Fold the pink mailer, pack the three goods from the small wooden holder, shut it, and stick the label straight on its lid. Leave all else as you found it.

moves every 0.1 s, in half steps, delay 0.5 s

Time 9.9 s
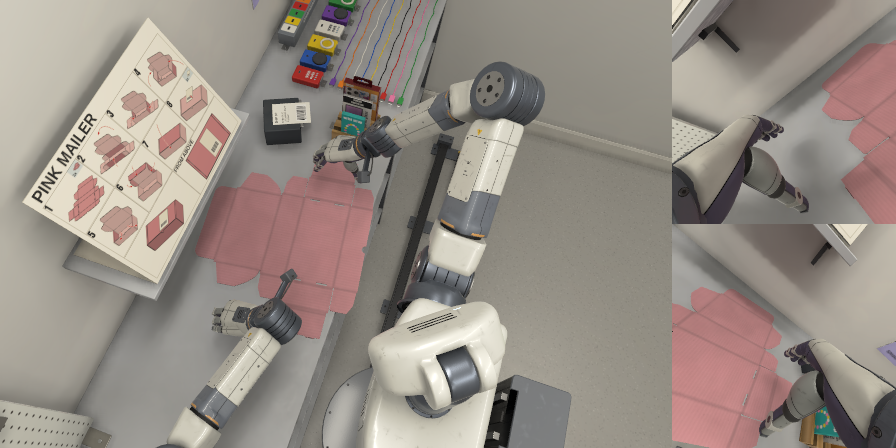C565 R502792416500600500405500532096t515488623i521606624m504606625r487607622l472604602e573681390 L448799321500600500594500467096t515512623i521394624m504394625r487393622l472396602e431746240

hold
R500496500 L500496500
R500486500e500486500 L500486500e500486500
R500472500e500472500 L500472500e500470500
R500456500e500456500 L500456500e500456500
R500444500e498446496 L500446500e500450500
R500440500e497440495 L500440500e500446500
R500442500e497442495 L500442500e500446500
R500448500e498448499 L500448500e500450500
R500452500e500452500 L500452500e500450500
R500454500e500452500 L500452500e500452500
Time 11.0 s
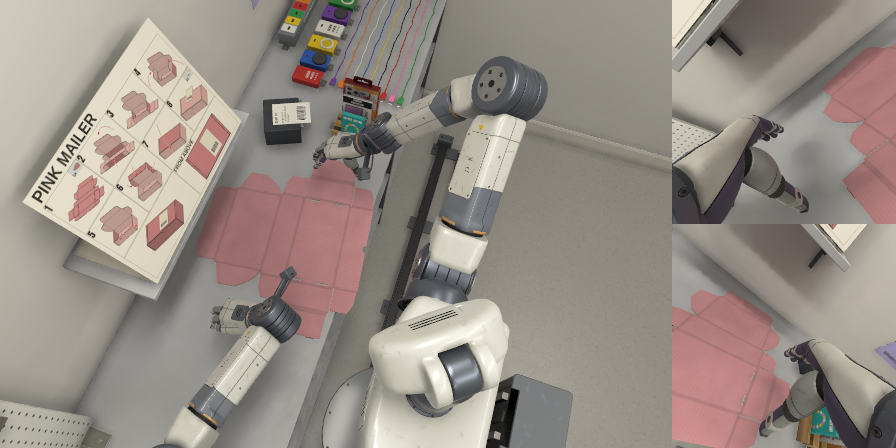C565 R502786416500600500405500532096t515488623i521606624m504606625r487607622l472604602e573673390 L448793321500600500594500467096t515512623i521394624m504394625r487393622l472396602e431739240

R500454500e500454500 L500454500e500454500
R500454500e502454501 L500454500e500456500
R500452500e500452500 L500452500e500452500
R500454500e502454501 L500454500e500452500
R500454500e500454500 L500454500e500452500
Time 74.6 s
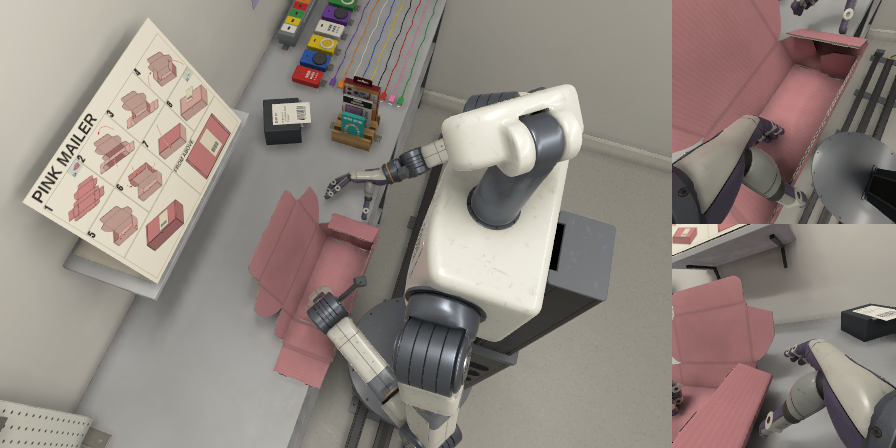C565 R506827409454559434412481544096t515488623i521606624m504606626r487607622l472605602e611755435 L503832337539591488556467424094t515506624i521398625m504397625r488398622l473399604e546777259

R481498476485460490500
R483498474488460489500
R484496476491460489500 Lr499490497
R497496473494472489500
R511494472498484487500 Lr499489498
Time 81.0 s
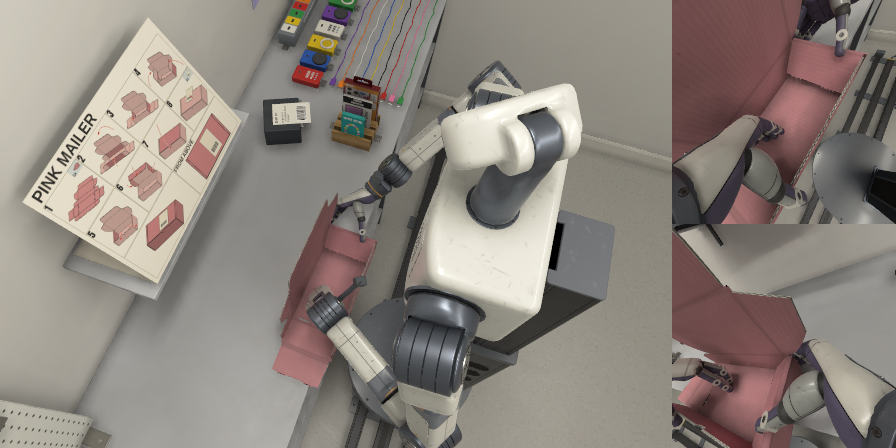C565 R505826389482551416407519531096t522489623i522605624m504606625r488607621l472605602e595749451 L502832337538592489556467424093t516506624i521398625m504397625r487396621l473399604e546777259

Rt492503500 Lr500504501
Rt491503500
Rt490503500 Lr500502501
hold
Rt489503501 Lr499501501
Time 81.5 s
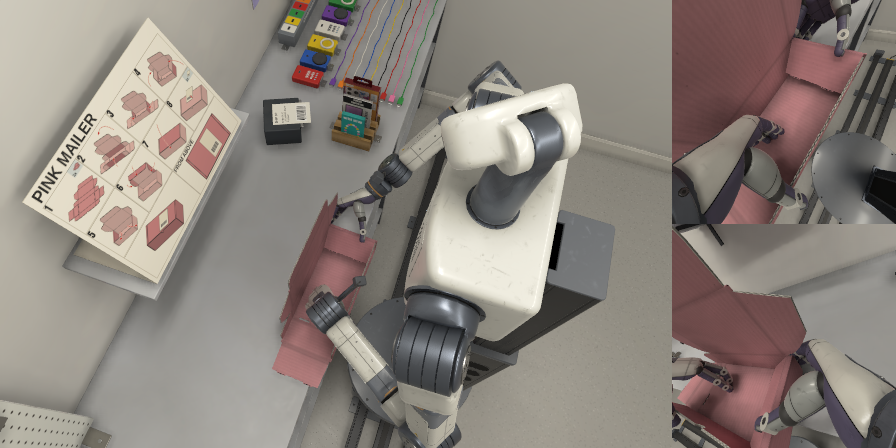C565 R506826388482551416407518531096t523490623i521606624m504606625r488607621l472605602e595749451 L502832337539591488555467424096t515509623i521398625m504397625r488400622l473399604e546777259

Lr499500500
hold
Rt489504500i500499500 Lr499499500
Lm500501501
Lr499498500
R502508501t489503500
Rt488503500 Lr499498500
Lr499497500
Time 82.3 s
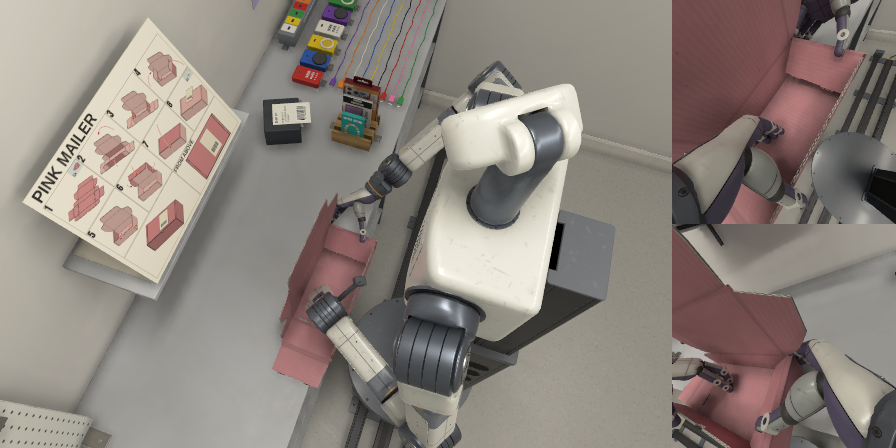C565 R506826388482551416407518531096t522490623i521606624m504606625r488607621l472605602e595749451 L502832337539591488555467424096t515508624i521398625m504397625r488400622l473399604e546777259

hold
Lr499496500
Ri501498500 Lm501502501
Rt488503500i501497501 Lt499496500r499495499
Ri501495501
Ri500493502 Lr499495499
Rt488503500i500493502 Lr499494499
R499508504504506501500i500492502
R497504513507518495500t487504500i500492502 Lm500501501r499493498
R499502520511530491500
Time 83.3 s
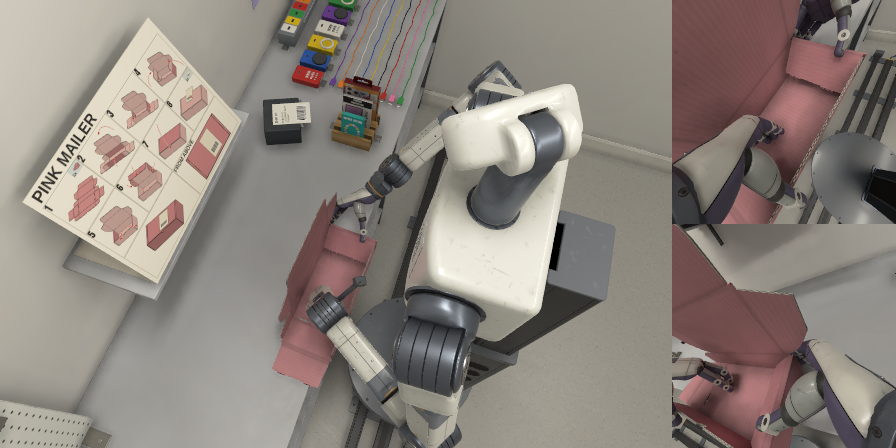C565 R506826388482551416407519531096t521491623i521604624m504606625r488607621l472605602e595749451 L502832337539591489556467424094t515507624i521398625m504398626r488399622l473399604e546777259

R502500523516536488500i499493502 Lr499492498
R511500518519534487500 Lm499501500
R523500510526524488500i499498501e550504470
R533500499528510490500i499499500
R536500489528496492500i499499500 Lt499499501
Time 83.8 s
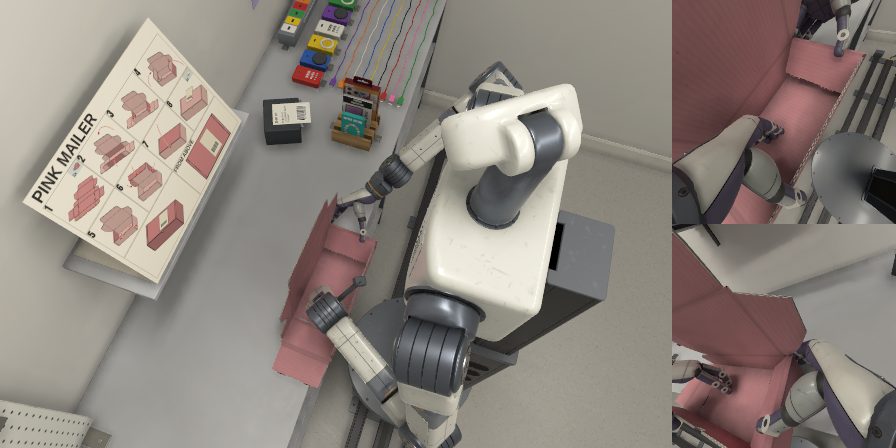C565 R505826389479553418409521537096t518489622i522597626m504606625r488607621l472605602e598749450 L502832337539591489556467424093t515505624i521398625m505398625r488399622l473399604e546777259

R532500485522486496500t493503500i499499500 Lr498494499
R526502483517482496500i500500499 Lr497494499
R519502485513484498500i502500500 Lr496493499
R513504488507488498500i502499500 Lm499498500
R509504489503490500500t489499499i503498500 Lr495493499
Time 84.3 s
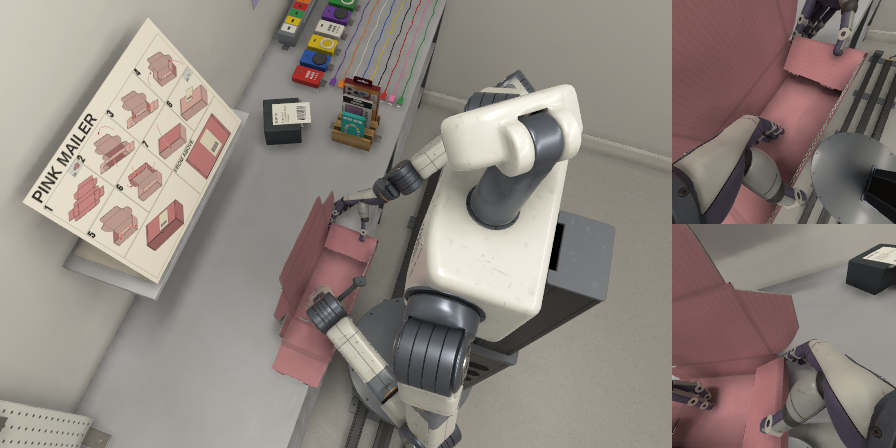C565 R509825391470568433420521557096t516491623i521598626m504606625r488607621l472605602e606749445 L503832337539591489555467424092t515505624i521398625m504398625r489397621l473399604e546777259

R507504492i503498501 Lm498497500
Ri504497501 Lt501496500r494493499
Lt501496501m499496500
Ri505497501 Lm499496500r493492499
Lt501497501
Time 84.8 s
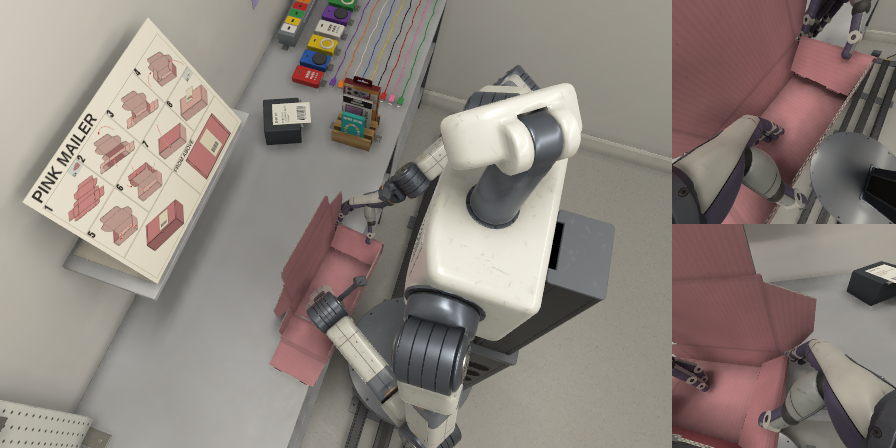C565 R513825389476575439417517553094t520496624i517605624m504606625r488607621l472605602e606747447 L503832337540591488554466423095t514509623i521398625m504400625r490398621l473399604e546777259

Ri506496502 Lm499495500r493492499
Lr493493499
Ri507496502 Lt500497500
Rt488497499i507496502
Ri507495502 Lm500497499r495496499
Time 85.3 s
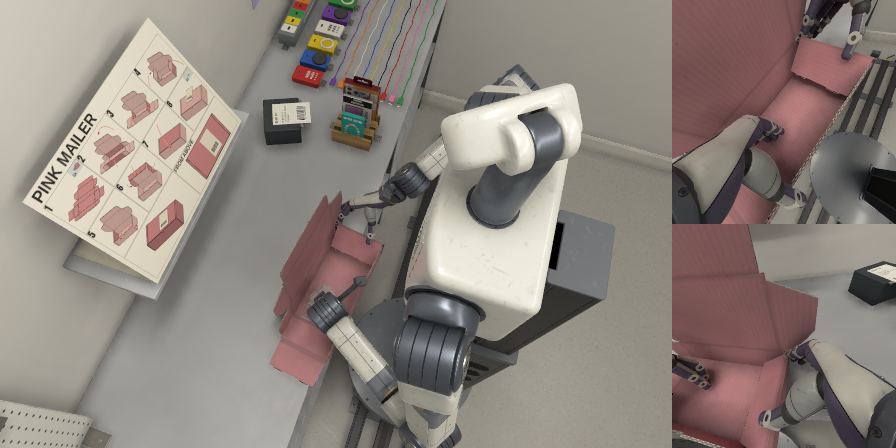C565 R513825389477575438417517552094t520497624i517606624m504606625r488607621l472605602e606747447 L503832337540591488554467423094t515508624i521398625m504399626r489398622l473399604e546777259

Ri507495502
Lm501498499r495497499
R504504495502496501500t487498499i506494502m500499500r500499500l500499500
R504504498502510501500i506493502 Lr495498500
R507504501502526501500t487500499i505490503m500497500r500497500l500498501 Lm501500500
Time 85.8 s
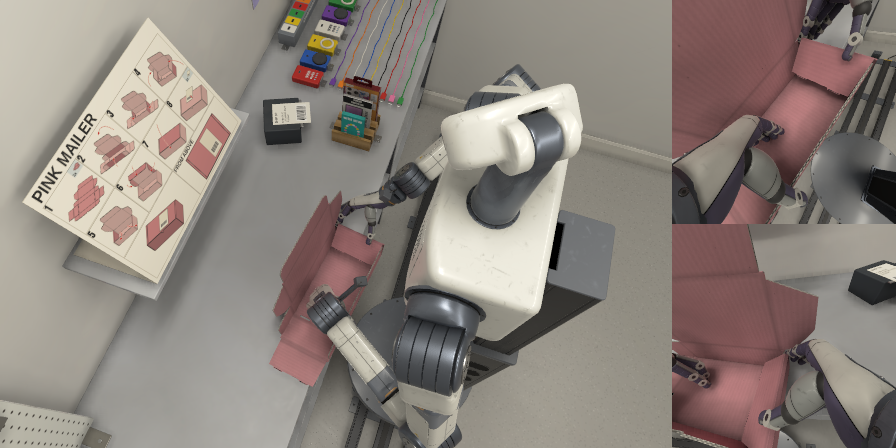C565 R513825389477575438417518552094t521497624i520607624m504606625r488607621l472605602e606747447 L503832337539591489555467423094t516506624i521398625m503397626r487395621l473399604e546777259

R510502504503532500500t488500498l500497502 Lt498498500r496498500
R512504505503530500500t494500500i498494502m500495500r500495500l500498502 Lm500502500r496499500
R509506505504520498500t495500500i496493501l500497502 Lt498498501r496499501
R507506501503510497500t498501501i495498501m500495500r500495500l500498501e513506482 Lr496500501
R504504498503506497500t499507501i497499500m500499500l500497501 Lr496500501
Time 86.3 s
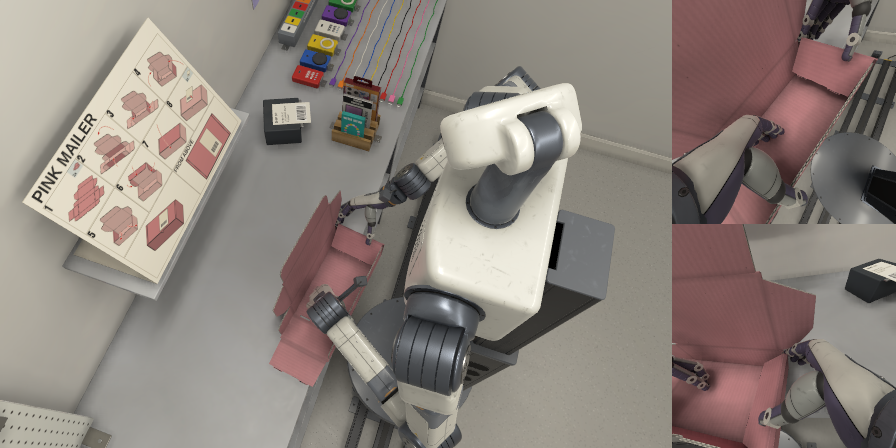C565 R513825389472575440421518559094t518496625i525604625m504605625r488605621l472603602e609749444 L503832337539591489555467423094t516506624i521398625m504395625r487395621l473399604e546777259

R504504498504504495500t499511501i498499500m500499500r500497500l500498501 Lt499497500r496500501
R503504497505502494500t499511501i499497501 Lr496501501
R500504494510498495500t499510500i500497500m500499500r500498500l500501500
R495504490521494494500t498510500i500497500m500498500
R492506485532492494500t498510500i500497500m500497500r499498500l500499500 Lt498498501r496502501
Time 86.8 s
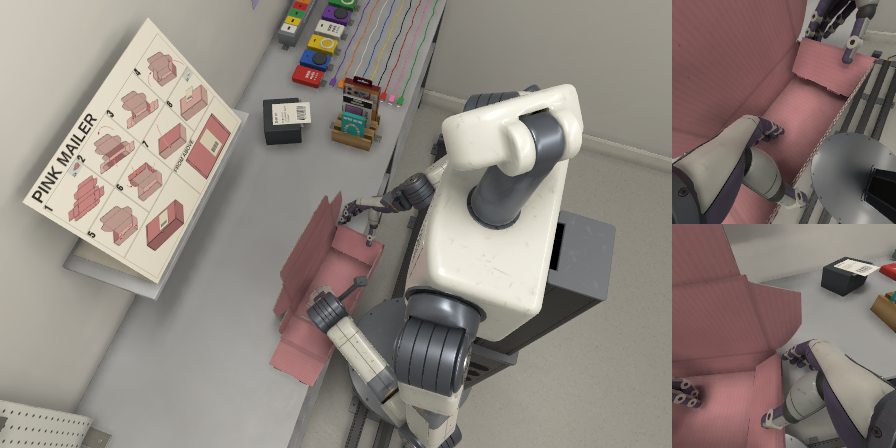C565 R514825390465576445432519571087t516497625i521599626m504599625r488599621l472598606e614752436 L503832337539591489555467423095t515508624i521398625m504397625r487395621l473399604e546777259

R492504485541498493500t497511499i500495500m500496500e490538457
R493506486543504493500t497510500i501493501m500496500
R495506485545508491500t497509500i501491500m500495500l500501500 Lr497502501
R495506485543510487500t497504500r500501500 Lr497503501
R495504485542512486500t497497500i501496500m500499500
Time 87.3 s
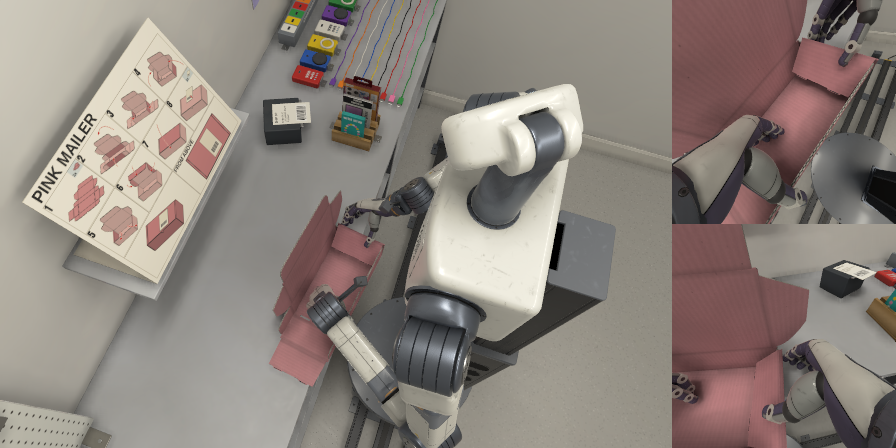C565 R515825388469583454431514571075t519506625i520596626m504597625r488596621l473596606e613755434 L503832337539592489555467423094t516507623i521398625m504397625r487395622l473399604e546777259

R496506486542514486500t497488500i501502500m500504500r500502500l500501500
R499510486543514490500t497481499i502507500m500508500r500504500l500503499e476540424 Lr497504501
R499510486542512491500i502505499m500505500r500502500l500502499
R499508492535508493500t498486498i502506500m500505500r500504500l500503498
R497506495524506494500t498490498i501505500m500503500l500502499
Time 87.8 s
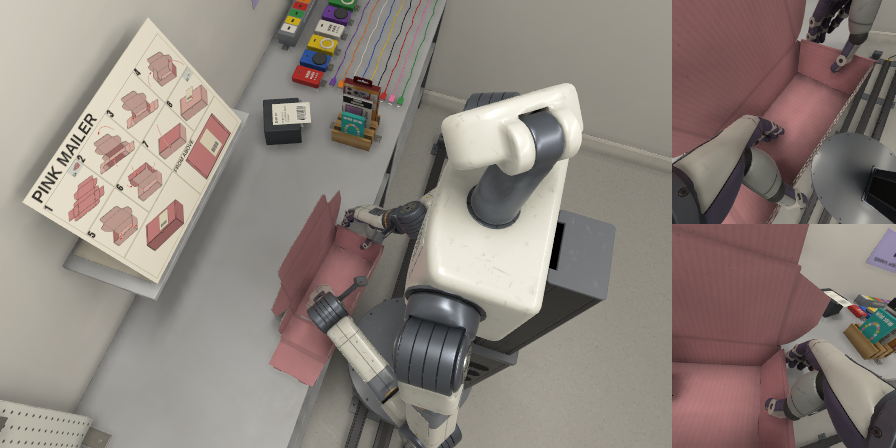C565 R514826386474596486437494577063t518514625i519592626m504591625r487596621l472597606e611765418 L503832338539591489555467423096t515509623i521398625m504397625r487396621l473399604e546777259

R498504496514504496500t498493498 Lr497505501
R498504499507502498500
R498502499503500500500t499499500
Rt499501500i501499500 Lr497506502
Rt499502501i501498500 Lt498495501
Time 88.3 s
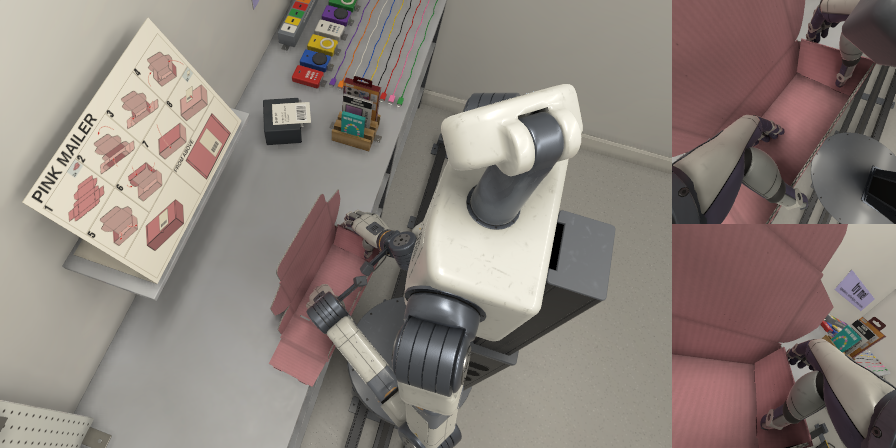C565 R514828385480597517443475578096t515490624i521603625m504600625r487601621l472600605e606772403 L503832338539591489555467423096t515509623i521398625m504397625r487396621l473399604e546777259

Rt500503501i501497501m500499500r501495500l500497502
Rt500513503i500492502m500497500r501500500l500501500 Lr497507502
R497506500508504499500t500512503i500493502r500501500
R496510499520512501500t500505501i500497501m500501500r500503500
R497512500527508500500t499496499i501502500m500504500r500502500 Lt497495501r498507503
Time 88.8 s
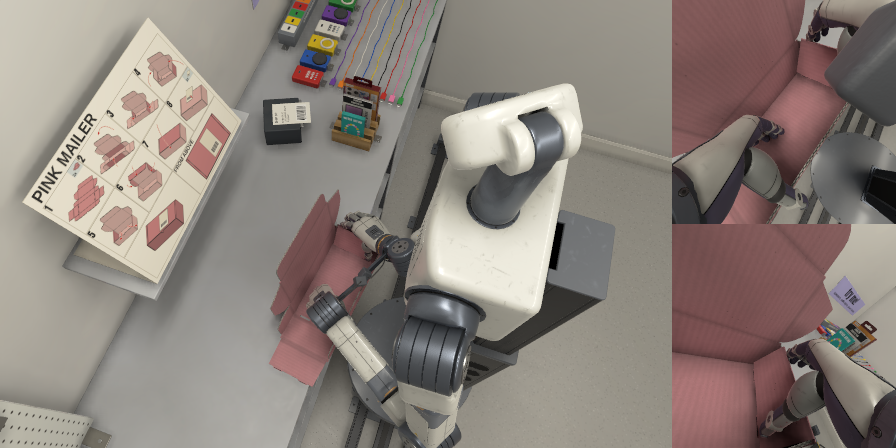C565 R514828385481596520444473578096t515488623i521602625m504600625r487601621l472601604e606773401 L503832338539591488555467423096t515509623i521398625m504397625r487396621l473399604e546777259

R503510503525492495500t499494498i501503499m500504500r500502500l500501500
R506506508519474490500t499494499i501502500
R511504512511464488500t498496499 Lr497508502
R511502512504458490500
R511500512499456492500t493498499
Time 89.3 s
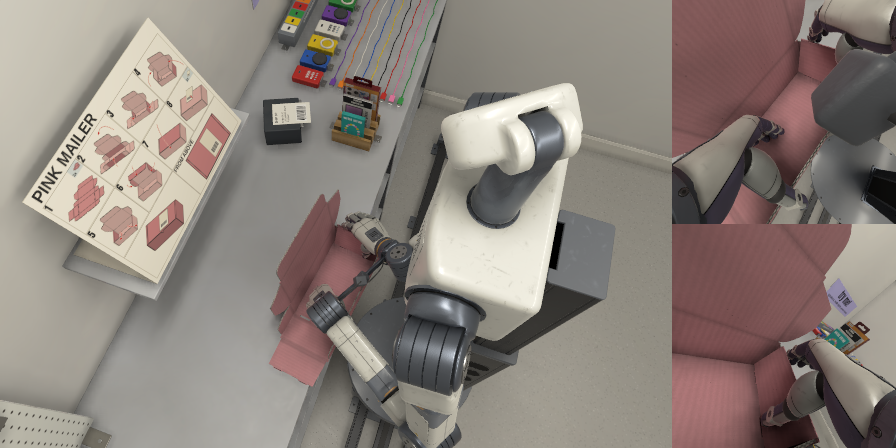C565 R514829385482594530448465578090t516496625i520601626m504600625r488602621l472601604e604774397 L503832338539591489555467423096t515509623i521398625m504397625r487396621l473399604e546777259

R511500512500460494500t488498499
R509500511498468496500t487497499e509474566
R509500508500478494500t481497499e502480549 Lt497494501
R506500505501484496500t478496499i504499501e500486534
Rt475496499 Lr497508502
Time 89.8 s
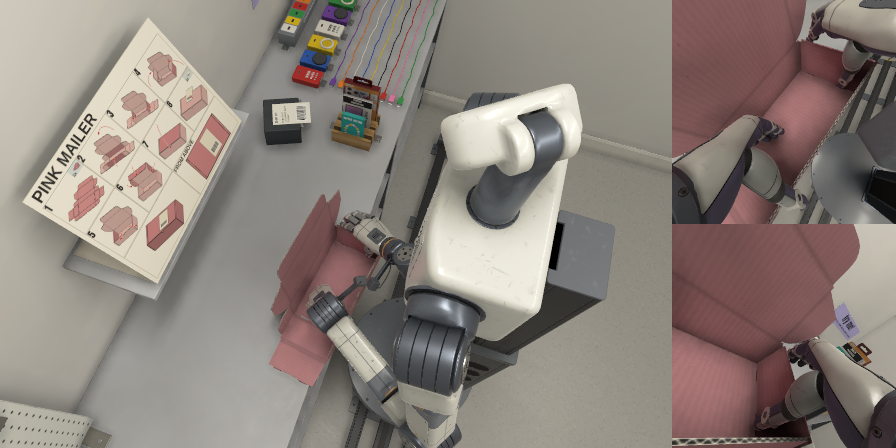C565 R516829387479592532429463560096t527492624i519603625m504602625r488603621l472600604e606771408 L503832338539592489555467423096t515510623i521398625m504397625r488396622l473399604e546777259

Rt472496498i505498501
Rt470496497i506497501
Rt468497497
R506502502t465498496
R506504502502488494500i507498501 Lt495495501r497507501
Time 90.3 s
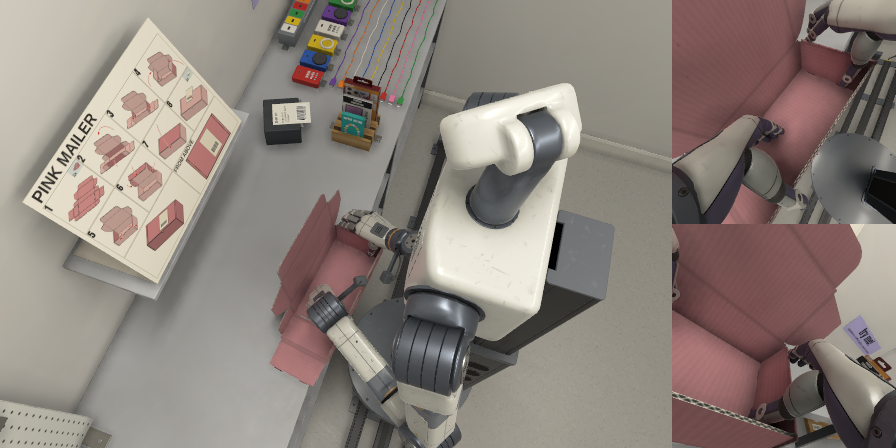C565 R516829388475593528422464551096t534492624i517604624m504602625r488603621l472600604e607768415 L503832338539591489555467423096t516509623i521398625m504397625r488397622l473399604e546777259

R510504506504478493500t467500496
R513504509504468493500t467501496i508498501 Lt494494501
R516504509507466492500t467502497
R513504506t467501498i509497501 Lm500500501r497505501
Rt465501498
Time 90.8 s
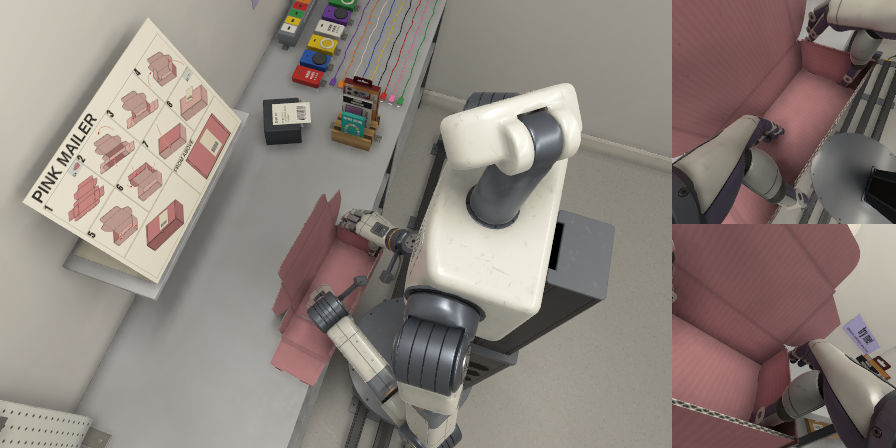C565 R516829388475593527423464552096t530490623i517602625m504602625r488603621l472600604e607768415 L503832338539591489555467423096t516509623i521398625m504397625r488398622l473399604e546777259

Rt466501498i512496501 Lt492493501r497503502
Rt466501499i510496501 Lr498501501
Rt467502499i511495501 Lt491495500i500498500m498499501r499498501l499498499
Rt468503500i511495501 Lm498498501r499496500
Rt468503500i512495501 Lr499495500
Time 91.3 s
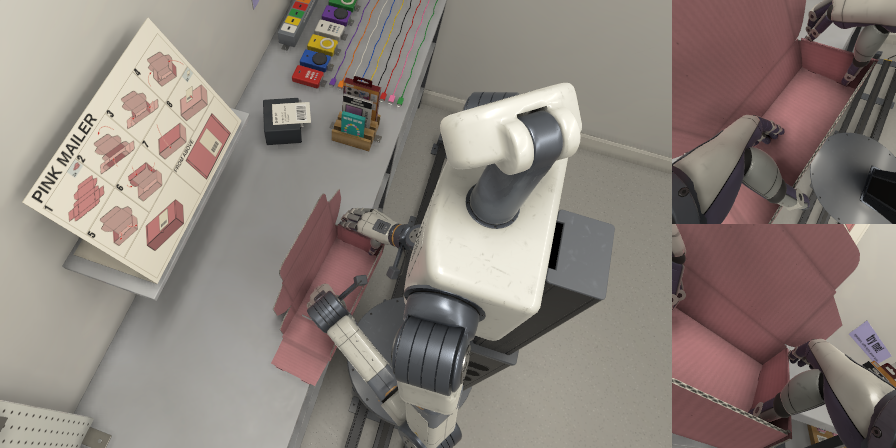C565 R517829389472593525418464545096t537492623i517603625m504602625r488603621l472600604e608766420 L503832338539591489555467423096t517510623i521398625m505397625r486402622l473399604e547777259

Rt468504500i512496501 Lm498498500r499494500
Rt469504501i513496501 Lt492497500r499493499
Rt469505501i513497500 Lt492497500r499492499
Rt469504501i514497500 Lm497498500r499491498
Rt470504501i514497500 Lr499490498
Ri515498500 Lr500489497
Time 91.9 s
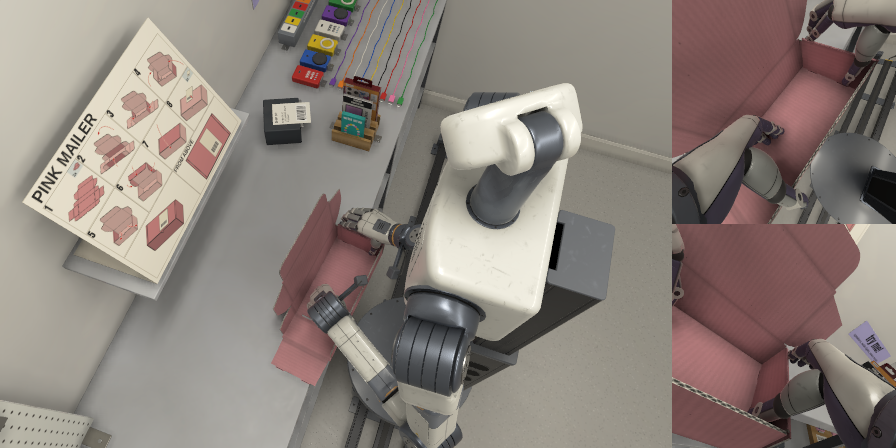C565 R517829389473593525418464545095t539493623i519603625m504602625r488603621l472600604e608766420 L503832338539591489555467424096t516508623i521398625m505396626r487401623l472398603e547777259

R506504500504482495500i515498500 Lr500488497
Rt470502501i515499499 Lt494496500m497498500r500487497
Lr499487497
Ri516499499 Lr499487496
Rt469502501i516499499 Lt495497500r499487496
Ri516499499 Lr499487496
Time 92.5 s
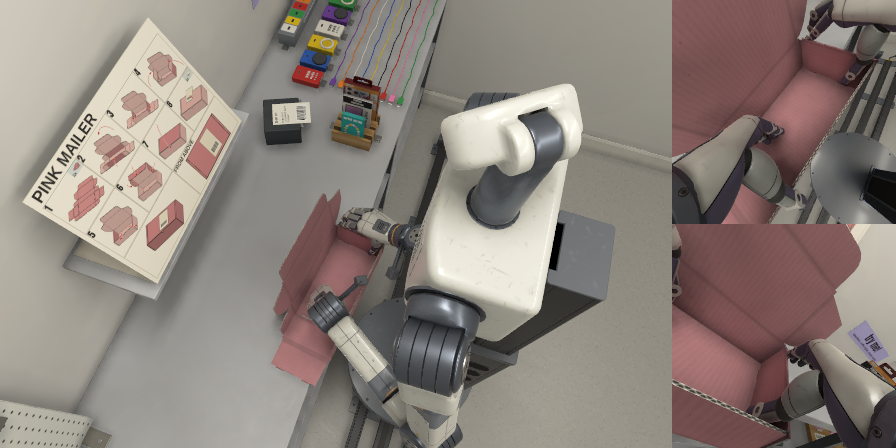C565 R517829389474593526418464546094t539494623i519604625m504602625r488603621l472600604e608766420 L503832337539591489555467424096t514509623i521398625m504396625r487399623l472398603e547777259

Ri516499499 Lt496498500r499489497
Rt468502501i516500499 Lm498499500
Ri516500499
Rt467502501i516500499
Rt467502500i517499499
Ri517499499 Lr498494498
Rt467501500i517499499 Lr498495499
Ri517499499 Lr498496499
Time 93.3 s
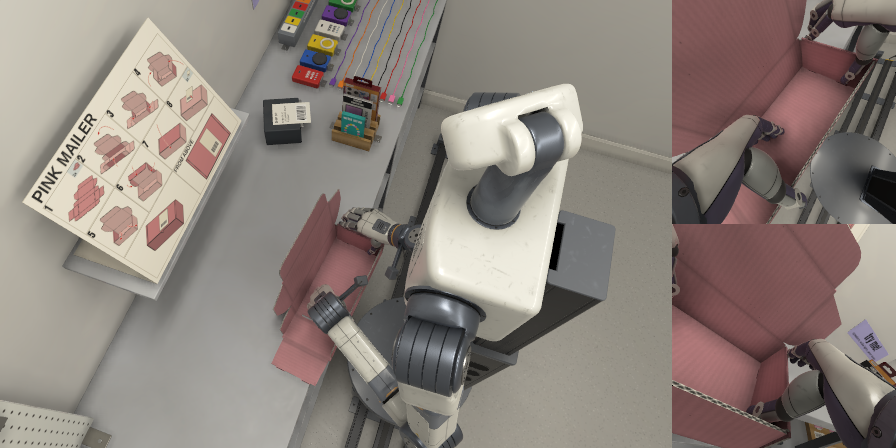C565 R517829389474593526419465546094t539495623i521606624m504602625r488603621l472600604e608766420 L503832337539591489556467424096t515508623i521398625m504395625r488393621l472398603e547777259

Rt466501500i517499499 Lm499500501r498497499
Ri517499499 Lr498498499
Ri517499499 Lt495497500r497499500
Rt465502500i517499499
Ri518499499 Lt495497499m500499500r498500500
Rt464502499 Lt496498499
Ri518499499 Lt495498500m501499500r498501500
Rt464501499 Lt500498500r497501501
Rt464501499i518498499 Lt497496501r497501501
Rt463502499i518498499 Lt499496501r496501501
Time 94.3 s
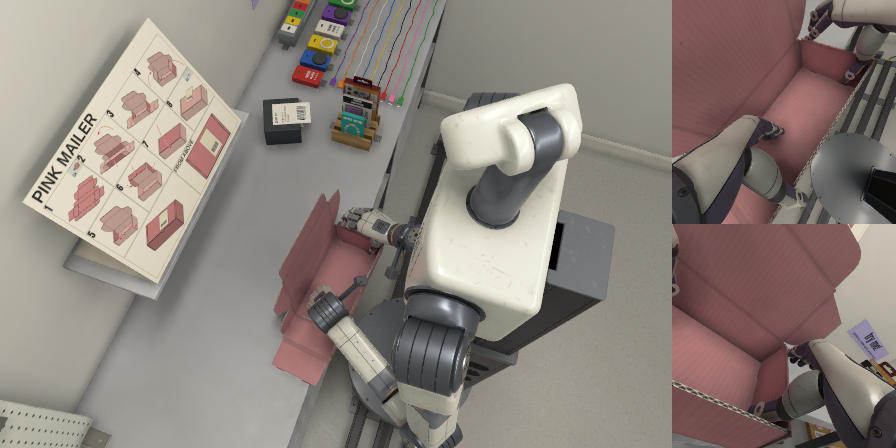C565 R517829389474593526419465546093t538496624i521607624m504602625r488603621l472600604e608766420 L503832337539591489556467424096t516508623i521398625m503396625r488392621l472398603e547777259

Rt463502498 Lm500497500
Lt494497501m500496500r496501501
Rt463502498
Rt463502498i518497499 Lr495501501
Lt494495500m500495499
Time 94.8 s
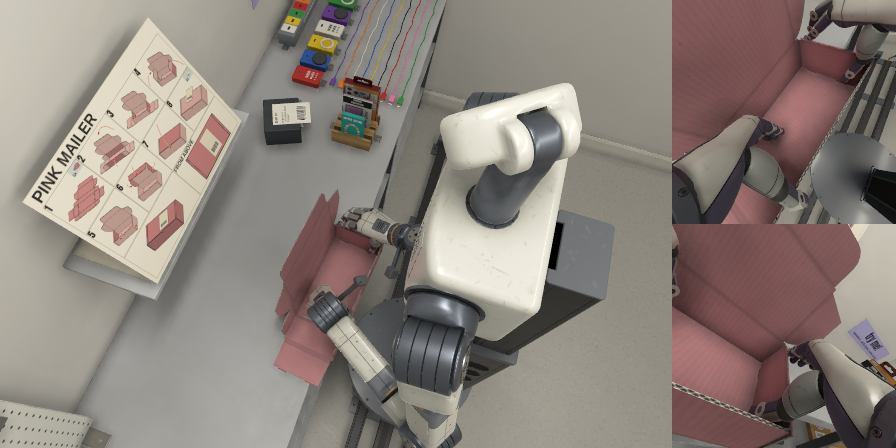C565 R517829390474593525419465546093t536497624i521607624m504602625r488603621l472600604e608766420 L503832338539591489555467423096t518509623i521398625m504397625r489394621l472398603e547777259

Lr495502501
hold
Lt495497500r495502502
Ri517496499
Ri517496500 Lm500497500r496502501
Ri517496500 Lm500499500
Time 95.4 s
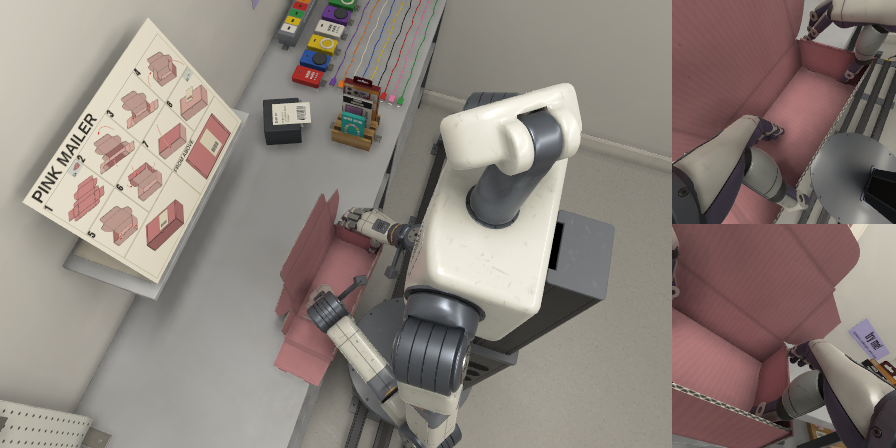C565 R517829389474593525419465547093t534497624i521607624m504602625r488603621l472600604e608766420 L503832338539591489555467423096t517509623i521398625m504396625r488394621l472398603e546777259

Rt464501497
Ri517495500 Lm500500501r495502501
Rt466501498i516495500
R508502497i516495500 Lm500501501
Ri516495500
Rt466501498i516495500 Lm500501501
Rt467501498i515495500 Lt495499500i500497499m500500501r496500501l500498499
